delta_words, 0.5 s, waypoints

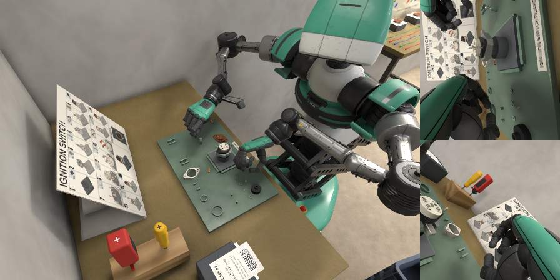R -58 655 612, -45 79 -41, -30 -57 -76, 2, tips 17 34 106, 18 60 108, 6 43 74, -9 40 66, -22 39 59. L 122 677 466, -17 72 -67, 97 -1 -25, 1, tips 18 -35 106, 18 -59 108, 6 -44 74, -10 -40 66, -21 -39 59. Base. Camera 745, 0 74 67, 100 0 0

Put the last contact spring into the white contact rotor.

R right 0 open 1t500500500i500500500m500500501r500500500l500500500 L right 1 down 6 away 1 tipaway 22 ccw 5 tipright 5 close 1t500500500i499500500m500501500r500500500l500500500
